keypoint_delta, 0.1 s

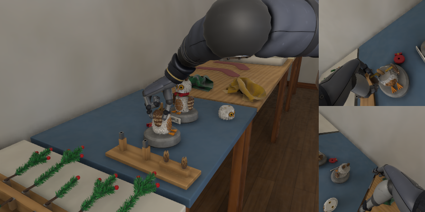R 219 90 1030, 0 100 0, -91 0 42, 96, tips 15 -12 123, 21 106 124, 4 106 125, -13 107 122, -28 104 102. L -9 304 734, 0 100 -3, 93 -1 -36, 14, tips 15 -27 124, 15 -67 125, 7 -45 63, -10 -42 56, -22 -42 51. Base. Camera 410, -1 35 94, 100 1 0

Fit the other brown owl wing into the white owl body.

R500500500 L499502500488499505514499495t501490498i501510498m500500500r500500500l500500500 B500500500
